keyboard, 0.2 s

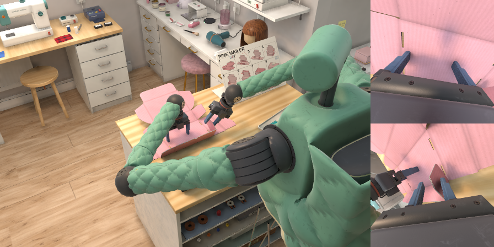R 78 1172 1452, -55 84 1, 82 53 19, 41. L -91 1236 1430, 0 100 0, 88 0 48, 105. Base. Camera 1251, -3 63 78, 100 4 0

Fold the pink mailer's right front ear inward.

R> a12 f1 s8 i1 q8 l1 x1
